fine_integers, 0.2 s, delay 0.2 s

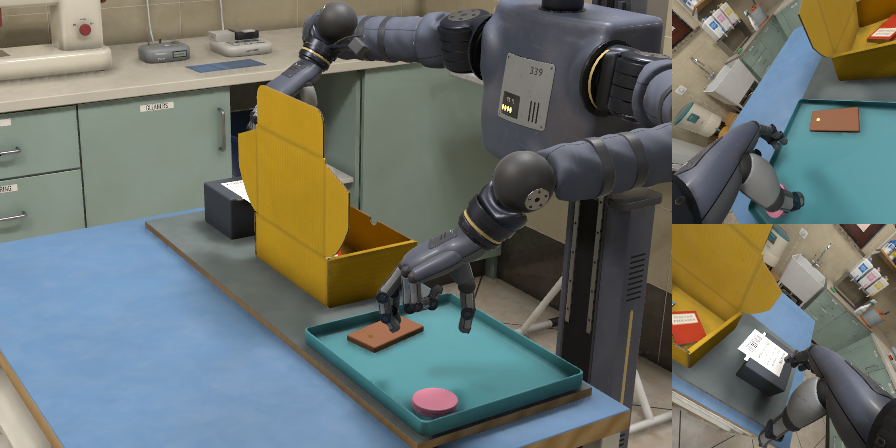R 448 -242 1038, 0 0 -100, 100 0 0, 96, tips 15 -12 123, 21 106 124, 4 106 125, -13 107 122, -28 104 102. L 602 391 974, -1 0 -100, -78 63 0, 72, tips 14 -3 124, 24 -90 125, 6 -90 125, -10 -40 66, -21 -39 59. Base. Camera 1355 1385 1562, -49 -80 -35, -85 52 1
44762,-24196,103770,22231,22197,-8,9600,1493,-1204,12306,2112,10564,12424,394,10632,12533,-1255,10667,12163,-2816,10435,10223,60194,39104,97411,13512,-28289,22,7249,1444,-290,12429,2375,-9046,12543,625,-9031,12545,-999,-3999,6587,-2105,-3879,5937,0,0,0

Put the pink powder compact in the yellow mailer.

44788,-24221,103756,22234,22202,-13,9600,1492,-1200,12307,2112,10562,12425,393,10631,12533,-1256,10666,12164,-2816,10434,10224,63875,45794,94672,11337,-29293,-88,7262,1453,-365,12445,2372,-9065,12542,619,-9072,12541,-1004,-3979,6622,-2073,-3882,5939,-1,0,4
